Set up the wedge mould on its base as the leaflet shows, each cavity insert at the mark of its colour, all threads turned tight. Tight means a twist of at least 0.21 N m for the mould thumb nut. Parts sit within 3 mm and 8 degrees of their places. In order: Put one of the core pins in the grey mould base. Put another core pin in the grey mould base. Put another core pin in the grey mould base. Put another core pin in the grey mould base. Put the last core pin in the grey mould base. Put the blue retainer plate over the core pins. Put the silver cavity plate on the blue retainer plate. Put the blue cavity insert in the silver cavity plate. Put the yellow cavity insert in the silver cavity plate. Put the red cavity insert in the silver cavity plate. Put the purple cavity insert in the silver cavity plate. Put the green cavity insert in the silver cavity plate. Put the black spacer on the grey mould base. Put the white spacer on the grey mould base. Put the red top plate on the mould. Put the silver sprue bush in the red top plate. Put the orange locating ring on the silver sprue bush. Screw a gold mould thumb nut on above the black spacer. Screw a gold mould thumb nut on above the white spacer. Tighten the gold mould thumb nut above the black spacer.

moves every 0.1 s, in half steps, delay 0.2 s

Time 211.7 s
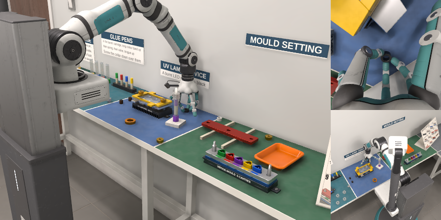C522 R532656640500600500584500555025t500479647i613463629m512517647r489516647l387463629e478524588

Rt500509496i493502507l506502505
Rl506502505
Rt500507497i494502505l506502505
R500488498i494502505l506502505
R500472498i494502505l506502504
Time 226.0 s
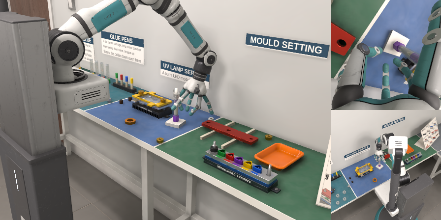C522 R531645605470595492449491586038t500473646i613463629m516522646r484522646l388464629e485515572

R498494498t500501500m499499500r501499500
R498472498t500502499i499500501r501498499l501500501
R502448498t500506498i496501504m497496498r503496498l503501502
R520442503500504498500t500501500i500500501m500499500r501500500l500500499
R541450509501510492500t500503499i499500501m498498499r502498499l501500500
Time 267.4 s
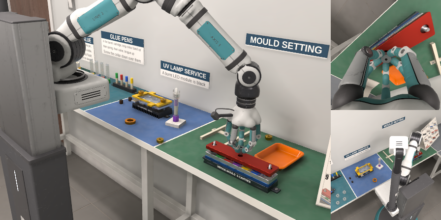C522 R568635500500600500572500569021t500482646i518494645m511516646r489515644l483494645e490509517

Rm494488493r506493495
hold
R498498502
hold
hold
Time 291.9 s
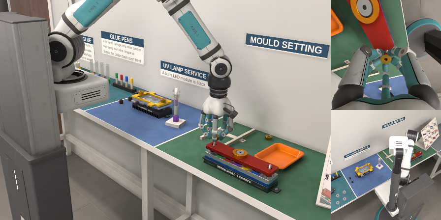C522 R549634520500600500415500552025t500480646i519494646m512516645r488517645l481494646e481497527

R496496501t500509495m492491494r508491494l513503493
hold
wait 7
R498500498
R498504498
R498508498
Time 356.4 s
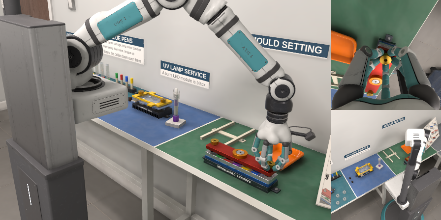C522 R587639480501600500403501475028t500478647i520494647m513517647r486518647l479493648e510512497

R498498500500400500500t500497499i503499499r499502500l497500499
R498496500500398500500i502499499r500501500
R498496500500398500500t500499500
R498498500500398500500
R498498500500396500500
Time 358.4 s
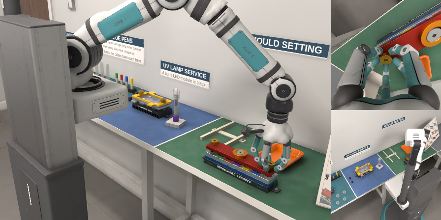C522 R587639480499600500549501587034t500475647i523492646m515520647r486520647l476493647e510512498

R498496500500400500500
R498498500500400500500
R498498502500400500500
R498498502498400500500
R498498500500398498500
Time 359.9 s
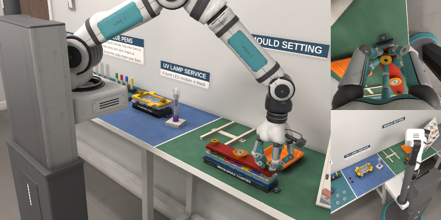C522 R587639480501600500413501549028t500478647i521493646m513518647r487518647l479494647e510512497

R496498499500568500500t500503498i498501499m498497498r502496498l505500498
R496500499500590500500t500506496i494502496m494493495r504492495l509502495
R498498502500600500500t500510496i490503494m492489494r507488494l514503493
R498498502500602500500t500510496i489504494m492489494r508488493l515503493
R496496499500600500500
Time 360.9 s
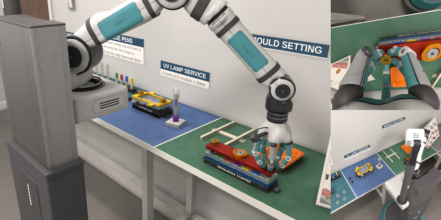C522 R587639480500600499548501588024t500481647i519493646m513516646r489517647l480495647e510512498

R498498500500604500500
R498496500500606500500
R498496500500606498500
R496498499500606498500
R496498499500606500500
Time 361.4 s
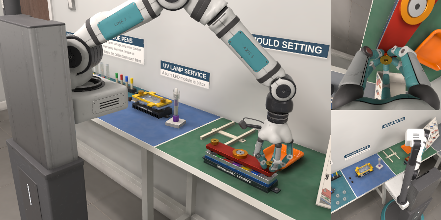C522 R587639480499600500600501507024t500480647i519493646m512516646r489517646l481495647e510512498

R498496500500606500500
R498498500500606500500
R496498499500606500500
R496496499500606498500
R496496499500606498500
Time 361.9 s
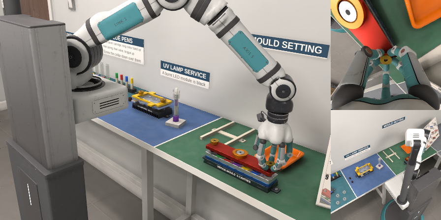C522 R587639480499600500559501419024t500480647i519493646m512516646r489516647l480494647e510513497

R496498499500606500500
R498498500500606500500
R498496500500604500500
R496496499500602500500
R496498499500600500500
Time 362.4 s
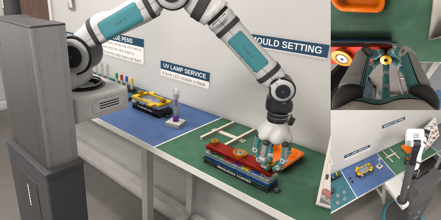C522 R587639480500600500463500407024t500480647i519493646m512516646r489516647l480494647e510512497

R496498499500600498500
R496498499500600498500
R498498500500600500500
R498498500500574502500
R498496500500534500500
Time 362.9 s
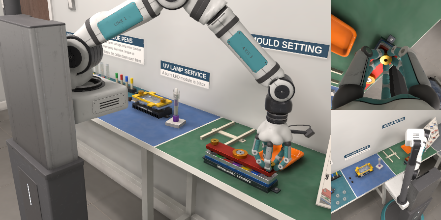C522 R587640480501600501403501477024t500480647i519493646m512516646r489516647l480494647e510512497

hold
hold
R496498499498488500500t500507497i493504496m495493496r504492496l510503495
R496498499498476500500t500502499i498501499m498498499r501498499l503501499
R498496500500472500500t500499500i500499500m501500500r500501500l499500500
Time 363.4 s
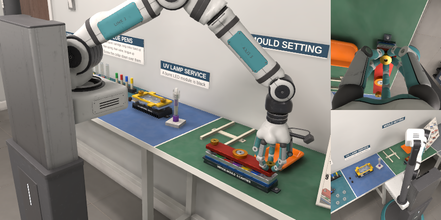C522 R587640480500600501400500500024t500480647i519493646m512516646r488516647l480494647e510512497

R498498500500468500500i501499500m501500500
R496498499500442500500t500499500m501500500r500501500
R496498501500414500500i501499500m501500500l500500499
R498498502500402500500t500497500i503499500m502503500r499503500l497499500
R498498502500398500500t500497499r499503499l497499499
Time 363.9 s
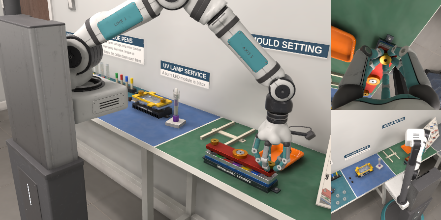C522 R587639480500600500409500459028t500477647i521493646m513517647r487518647l478493648e510512497

R498496500500398500500m501502500
R498498500500400500500t500499500r499501500
R496498499500398500500
R496498499500396500500
R498496500500394500500
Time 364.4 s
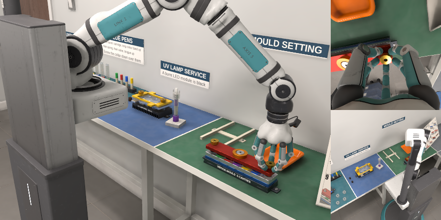C522 R587640480500600500481500402034t500475647i523492646m514520647r486521647l476492647e510512497

R498498500500394500500l501500500
R498498502500394500500
R498498502500394500500
R498498500500396500500
R498498500500396500500
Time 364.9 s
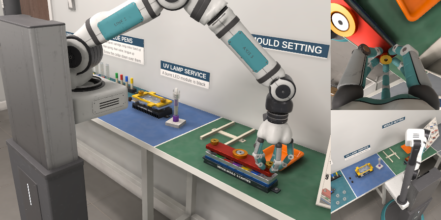C522 R587639480499600500573500432034t500475647i523492646m514520647r485521647l476492647e510512498

R498498500500394500500
R498496500500394500500
R496496499500394500500
R496498501500394500500
R498498502500396500500
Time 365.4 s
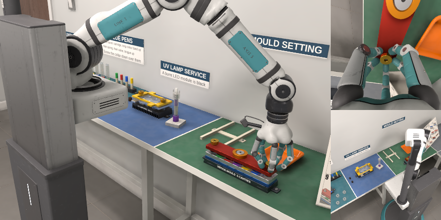C522 R587639480500600500599500515034t500475647i523492646m514520647r485521647l476492647e510512498

R498498500500398500500
R498498500500400500500
R498498500500400500500
R498496502500398500500
R496498501500400500500
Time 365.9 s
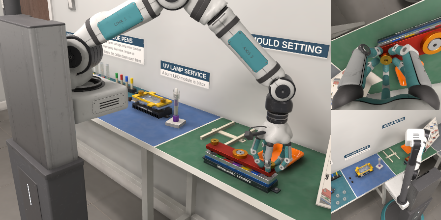C522 R587640480500600500542500591034t500475647i523492646m514520647r485521647l476492647e510512497

R496498499500400500500
R498498500500400498500
R498496500500400498500
R498496500500398500500
R498498500498412500500
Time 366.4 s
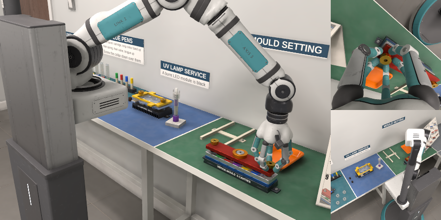C522 R587640480500600500442500581034t500475647i523492646m514520647r485521647l476492647e510512497

R498498500500450500500
hold
R496498499
hold
R498498502500504498500t500503500i499501501m498497500r502497500l502501500
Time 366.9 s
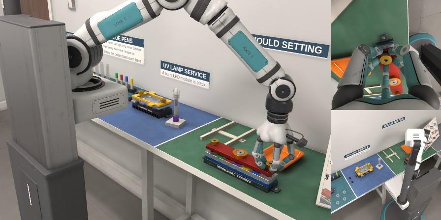C522 R587639480500600500409500542034t500475647i523492646m514520647r485521647l476492647e510512497

R498496502500514498500t500506500i496502501m497495500r503495500l505501500
R498496500500524500500i496502500m497495500r503495500
R498498500500528500500t500506500i494502500m496495500r503495500l505502500
R498498500500536500500t500502499i498501499m498498499r501498499l501500499
R496498499500564500500t500505497i494502497m495494496r504494496l506502497
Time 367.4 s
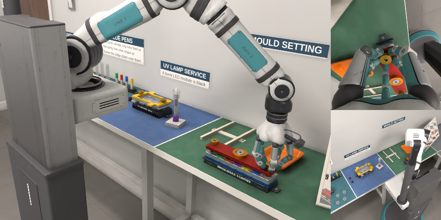C522 R587639480500600500415500553027t500479648i521493647m513517648r488518647l479493647e510512497

R498500500500590500500t500508495i490504494m493490493r507490493l510503494
R498498500500600500500t500510494i487504493m491488492r508488492l513504493
R498498500500600500500t500510495
R498496500500600500500i488504494
R498496500500602500500t500509496r507489494
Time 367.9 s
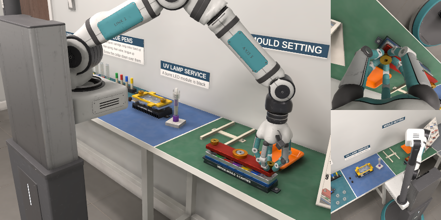C522 R587640480500600500463500593024t500480647i519494647m512516647r489517647l480494646e510512497

R498496500500602500500
R496496499500600500500
R496496499500600500500
R496496499500602500500
R496496499500602500500
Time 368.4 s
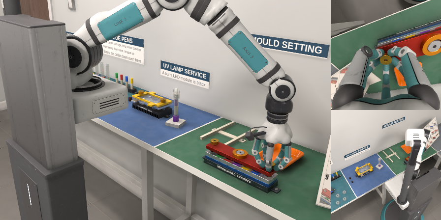C522 R587640480500600500563500578024t500480647i519494647m512516647r489517647l481494646e510512497

R498498500500604500500
R496498499500606500500r506488494
R496496499500606500500
R496498499500606500500
R496498499500606500500
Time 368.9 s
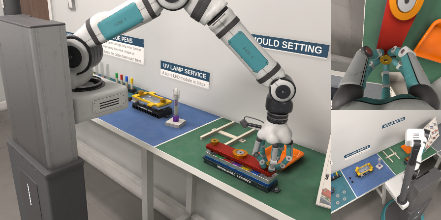C522 R587640480500600500600500500024t500480647i519494647m512516647r489517647l481494646e510512497

R496498499500606500500
R496498499500606500500
R496498499500606500500
R496498499500606500500
R496498499500604500500
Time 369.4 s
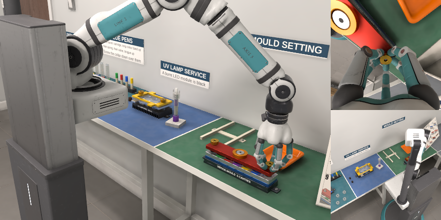C522 R587640480500600500545500411024t500480647i519494647m512516647r489516647l481494646e510512497

R496498499500602500500
R496498499500602500500
R496498501500602500500m488491493l511504495
R496498499500602500500m486493493r506488493
R496498499500602500500
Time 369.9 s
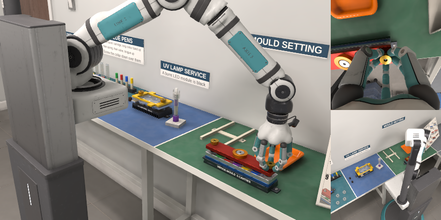C522 R587640480500600500451500413024t500480647i519493647m514514647r488516647l481493646e510512497

R496498501500602500500
R496498501500600500500
R498498502500584500500
R498498502500546500500
Ri489503494m488493493r508489493l512505493
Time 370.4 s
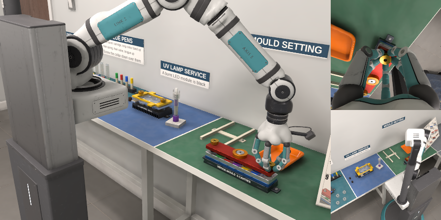C522 R587640480500600500401500489024t500480647i519494647m512515647r487516647l480493647e510512497

hold
hold
R498498502500488500500t500506497i493501496m493495496r505493496l507503496
R498498502500478500500t500501500i499500500m499499500r501499500l501500500
R496498501500474498500t500499500i500499500m501500500r500501500l499500500
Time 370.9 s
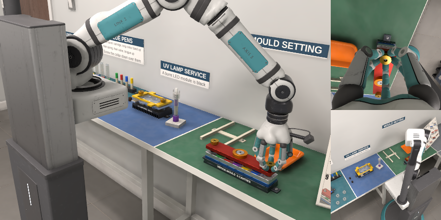C522 R587640480500600500400500500024t500480647i519494647m512515647r487516647l480493646e510512497

R496498501500466498500t500499500i501500500
R498498500500440500500t500499500m500501500r500501500l499500500
R498498500500414500500i500499500m500501500r499501500l499500500
R498498500500402500500t500497500i503498500m502503500r498503500l497500500
R498498500500400500500t500496499m503503499
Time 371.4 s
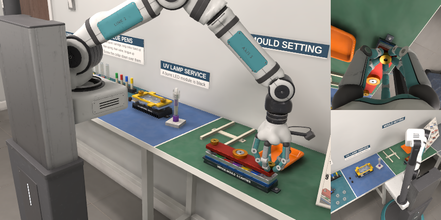C522 R587640480500600500409500460028t500477647i521494647m513517647r486517647l479492647e510512497

R498500500500398500500i502499499m502502499l499500500
R498498500500398500500m501501500
R496498501500400500500t500501500
R496498501500400500500i497497499
R497498504500398500500i496497499
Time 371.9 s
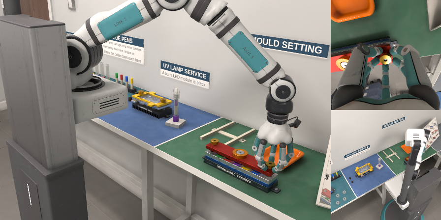C522 R587640480500600500471500404035t500474646i526495647m515519646r485519647l477492647e510513497

R497498504500394500500i497496500
R498498500502394500500i499499500
R498498500502394500500
R498498500500394500500
R498498500500394500500
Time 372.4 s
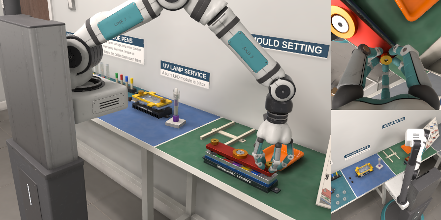C522 R587640480499600500571501430034t500475647i523492646m515520647r485519647l477492647e510513497

R498498500500394500500
R496498499500394500500
R496498501500394500500
R498498502500394500500
R498498500500396500500
